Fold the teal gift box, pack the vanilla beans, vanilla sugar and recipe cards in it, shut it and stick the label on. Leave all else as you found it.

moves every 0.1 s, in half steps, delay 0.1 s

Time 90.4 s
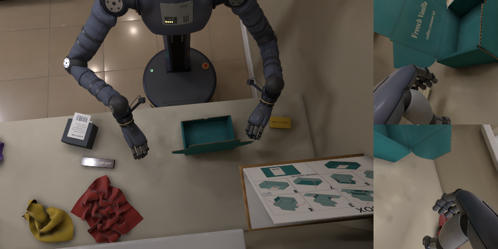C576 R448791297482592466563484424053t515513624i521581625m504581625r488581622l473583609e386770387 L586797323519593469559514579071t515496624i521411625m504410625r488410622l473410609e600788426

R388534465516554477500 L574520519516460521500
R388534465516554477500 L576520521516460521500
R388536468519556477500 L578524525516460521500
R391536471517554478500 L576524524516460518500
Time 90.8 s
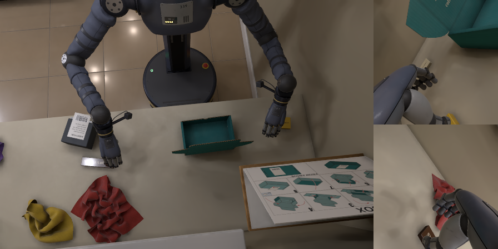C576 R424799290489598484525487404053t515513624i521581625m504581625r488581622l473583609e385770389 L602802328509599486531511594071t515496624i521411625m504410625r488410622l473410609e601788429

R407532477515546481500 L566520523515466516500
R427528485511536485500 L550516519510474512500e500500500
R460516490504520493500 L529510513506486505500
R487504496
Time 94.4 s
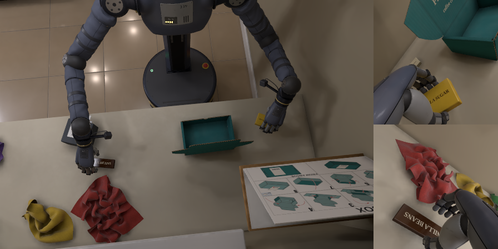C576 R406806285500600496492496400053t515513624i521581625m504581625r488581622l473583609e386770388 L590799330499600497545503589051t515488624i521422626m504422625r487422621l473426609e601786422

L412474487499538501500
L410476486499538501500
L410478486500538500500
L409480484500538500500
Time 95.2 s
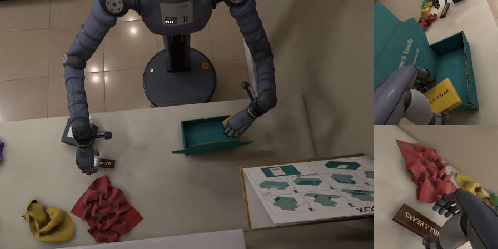C576 R406806285500600496492496400053t515513624i521581625m504581625r488581622l473583609e386771388 L551791322497600499586503550051t515488624i521422626m504422625r487422621l473426609e590783399

L401496477499538501500
L398498478499538501500
L400500479500538500500t499488499
L413502483500532500500
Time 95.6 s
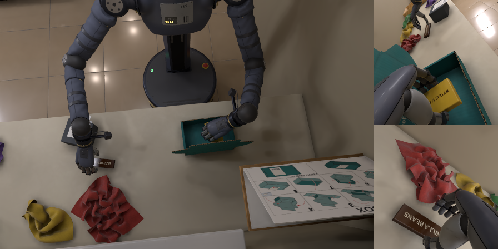C576 R406806285500600496492496400053t515513624i521581625m504581625r488581622l473583609e386770388 L529791317497600500597503524051t515488624i521422626m504422625r487422621l473426609e579779386

L431502486499524501500
L463500493499512501500
L489500498
hold
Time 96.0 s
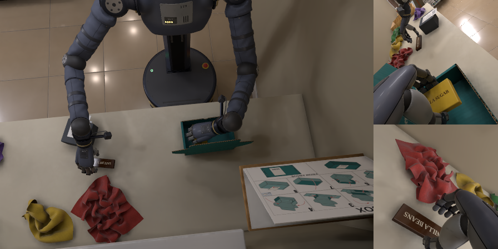C576 R406806285500600496492496400053t515513624i521581625m504581625r488581622l473583609e386770388 L520792315497600500599503513051t515488624i521422626m504422625r487422621l473426609e573777381

hold
L500542503
L500584503
L502596504
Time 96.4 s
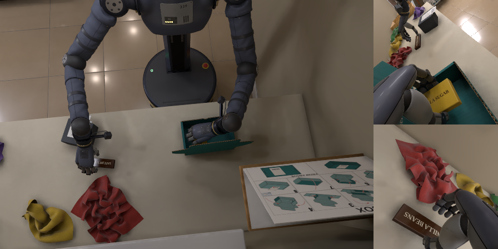C576 R406806285500600496492496400053t515513624i521581625m504581625r488581622l473583609e386770388 L520801316497600500599503513051t515488624i521422626m504422625r487422621l473426609e573780384

L501578501
L500556500
L499534501t500491499i500505499m500503499r500501500
L499516501t500497500i500502500m500501500
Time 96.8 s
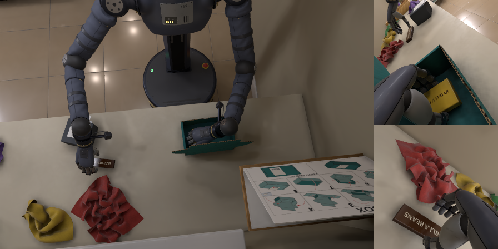C576 R406806285500600496492496400053t515513624i521581625m504581625r488581622l473583609e386770388 L520813316496600500599504513051t515488624i521422625m504422625r487422621l473426609e572783387

Lt500501500i500499500m500499500r500499500l500499500
Lt500502500i500497500m500497500r500498500l500497500
Lt500503500i500496500m500496500r500496500l500496500
Lt500504500i500496500m500495500r500495500l500495500
Lt500506500i500493500m500493500r500492500l500487500
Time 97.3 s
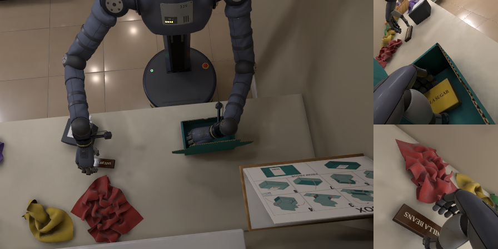C576 R406806285500600496492496400053t515513624i521581625m504581625r488581622l473583609e386770388 L520814316496600500599504513057t515491624i521419625m504418625r487419622l473422609e572783388

Lt500503500i500494500
hold
Lm500498500
L500496500
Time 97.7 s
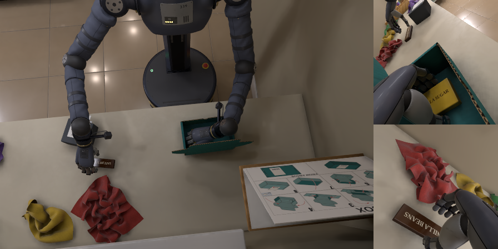C576 R406806285500600496492496400053t515513624i521581625m504581625r488581622l473583609e386770388 L520814316496600500599504513067t515495624i521412626m504413625r487412622l473412609e572783388

L500474500m501498500
L500448500
L500422500
L507408504500496500500t500503500i500496500m500496500r500496500l499495498e503482481
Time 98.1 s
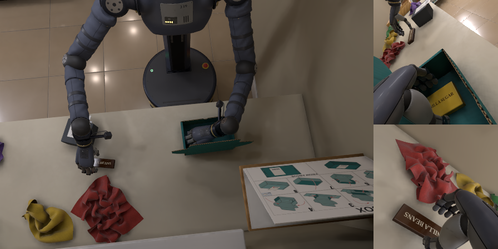C576 R406806285500600496492496400053t515513624i521581625m504581625r488581622l473583609e386770388 L520804316496600499599504513068t515495624i521412626m505411625r487412622l473412609e573781385

L548420519496480496500m500497500
L591440537494462492500
L617452544492452490500
L621454540492452490500
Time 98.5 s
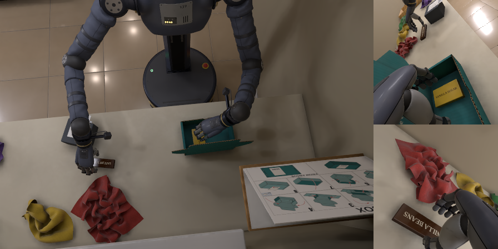C576 R406806285500600496492496400053t515513624i521581625m504581625r488581622l473583609e386770388 L536790322502600495593501536074t515497625i521409626m505408625r487408622l473411609e584782392

L622458530492452490500e566500555
L620458520491450489500e559494548
L622460506491450489500e553486537
L626462493491450489500e546480526
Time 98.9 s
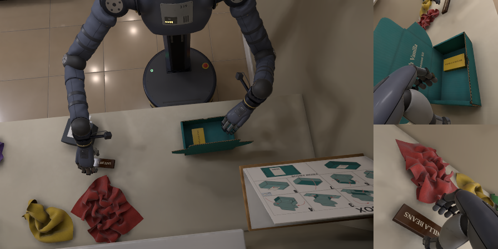C576 R406806285500600496492496400053t515513624i521581625m504581625r488581622l473583609e386770388 L562780326512599490574498567074t515497625i521409626m505408625r487408622l473411609e597781403

L623464475492450490500
L617468455491450489500
L603474432491452489500
L591484412492456490500
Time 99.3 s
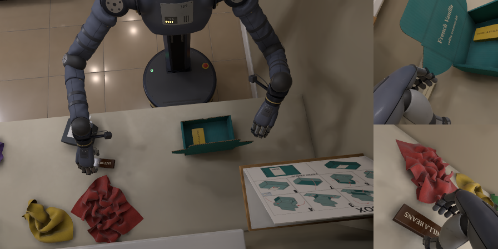C576 R406806286500600496492496400053t515513624i521581625m504581625r488581622l473583609e386770388 L587773318522597490545499589074t515497625i521409626m505408625r487408622l473411609e603775403

L575496395492460490500
L558508383492466490500
L538522375494472492500
L523534374495476493500
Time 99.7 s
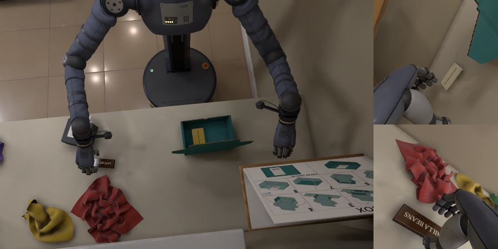C576 R406806285500600496492496400053t515513624i521581625m504581625r488581622l473583609e386770388 L601775294529595493520501598074t515497625i521409626m505408625r487408622l473411609e598768389

L507552379494480495500
L498570387494486495500
L489594406496490496500
L484606429496494496500
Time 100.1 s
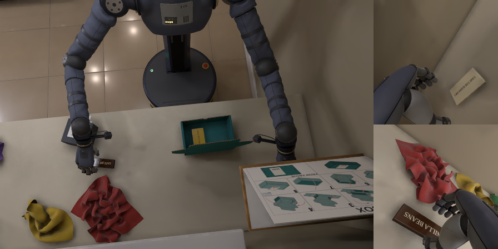C576 R406806285500600496492496400053t515513624i521581625m504581625r488581622l473583609e386770388 L603789271532595495508502600074t515497625i521409626m505408625r487408622l473411609e586760374

L483602460
L486584482497500497500
L491550495
hold
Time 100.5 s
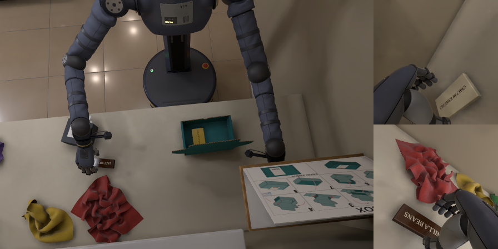C576 R406806285500600496492496400053t515513624i521581625m504581625r488581622l473583609e386770388 L600806265534594495506503600074t515497625i521409626m505408625r487408622l473411609e579759371

hold
hold
L501516499
L503528500
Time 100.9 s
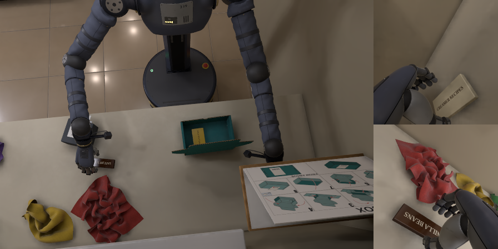C576 R406806285500600496492496400053t515513624i521581625m504581625r488581622l473583609e386770388 L600807265534594494506504600074t515497625i521409626m505408625r487408622l473411609e579760371

L500532500
L500528500
L500526500
L500520500
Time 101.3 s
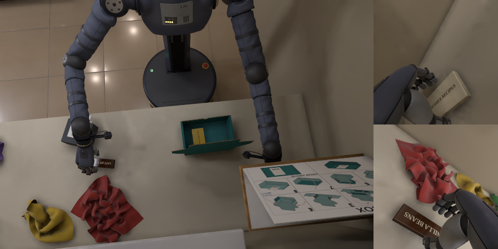C576 R406806285500600496492496400053t515513624i521581625m504581625r488581622l473583609e386770388 L601813265534594494506504600074t515497625i521409626m505408625r487408622l473411609e577759370

L499512501
hold
Lt501500500
Lt501496500i500504500m499504500r500504500l499503500
Lt501488500i500511500m499512500r500512500l499510500
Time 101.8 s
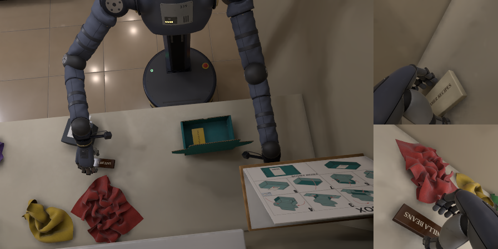C576 R406806285500600496492496400053t515513624i521581625m504581625r488581622l473583609e386770388 L600815265534594494507504600074t514497624i521409626m505408625r487408622l473411609e577760370

Li500511500r500512500
Lt501493500i500505500m500506500r500506500l500502499
Lt501496500i500501500r500504500l500500499
Lt501492500i500503500
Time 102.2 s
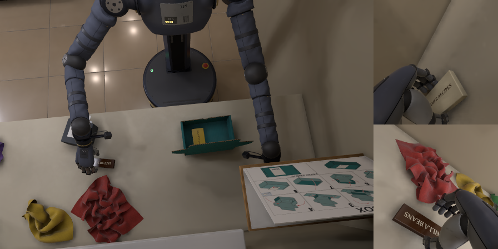C576 R406806286500600496492496400053t515513624i521581625m504581625r488581622l473583609e386770388 L600815265534594495506504600056t514489624i521418626m504418626r487419622l473419609e577760370

L501500499t501489499i500505499m500502499
L501494499
L499484499t501488499i500507499m500505499r500503500l500502500
L500468500m500506499
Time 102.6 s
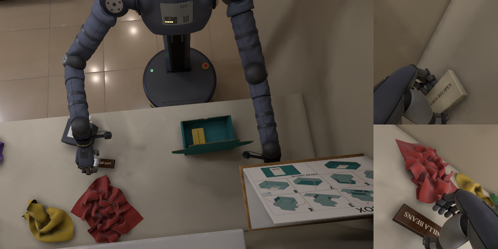C576 R406806285500600496492496400053t515513624i521581625m504581625r488581622l473583609e386770388 L600814265534594495506503600054t515487624i521418625m504418625r487422622l473420609e577760370

L507456501500502500500i500508500l500502500
L542452511500510500500
L573452526500520500500
L575452555500528500500
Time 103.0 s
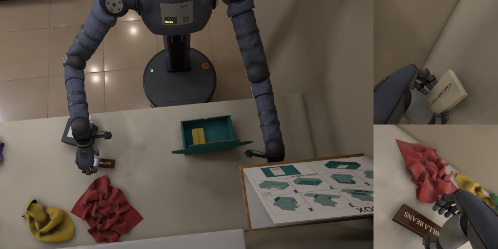C576 R406806285500600496492496400053t515513624i521581625m504581625r488581622l473583609e386770388 L606805267534594493511503599054t515487624i521419625m504419625r487424622l473422609e584760373

L555452580500532500500
L524454598500532500500
L498458606501532501500
L474466606501534501500
